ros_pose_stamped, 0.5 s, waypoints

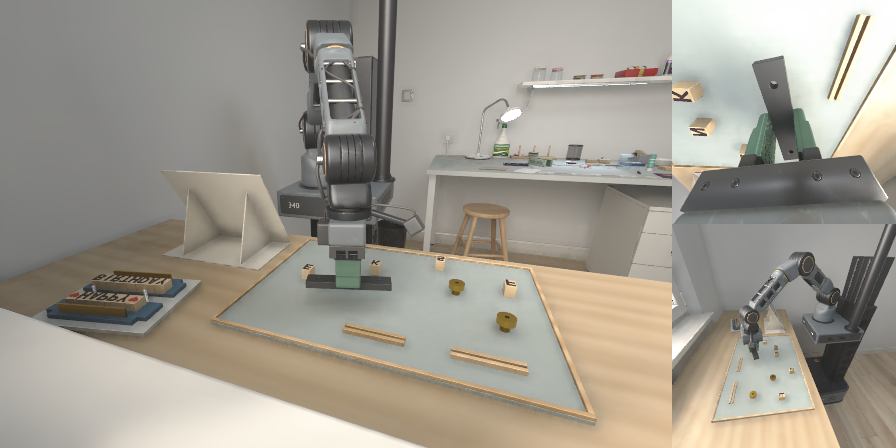R 549 229 60, 1 0 -100, 97 23 1, 25. Base. Camera 996 361 312, -89 -31 -33, -32 95 -1
pose: {position: {x: 0.5487, y: 0.2290, z: 0.0603}, orientation: {x: 0.619, y: 0.785, z: 0.005, w: 0.003}}
gripper: {position: 0.0250}
base: {forward: 0.0000, left: 0.0000, turn_left: 0.000}

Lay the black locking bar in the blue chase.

pose: {position: {x: 0.5827, y: 0.1127, z: 0.0868}, orientation: {x: 0.625, y: 0.780, z: 0.001, w: 0.001}}
gripper: {position: 0.0001}
